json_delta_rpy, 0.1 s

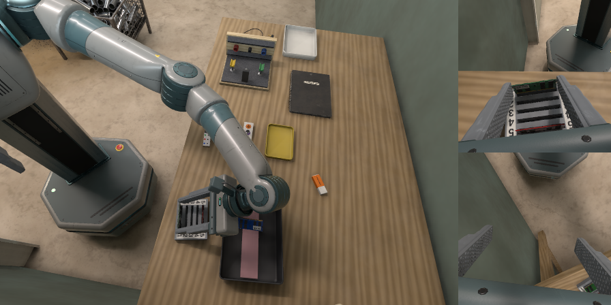R 440 -44 1091, 0 0 -100, 0 100 0, 128. L 674 212 892, -50 -56 -66, -75 67 0, 69. Camera 849 188 1512, -33 34 -88, 68 73 3

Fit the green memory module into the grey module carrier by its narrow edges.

{"left": {"position": {"x": 0.0, "y": 0.3, "z": -2.3}, "grip": 0.52}}
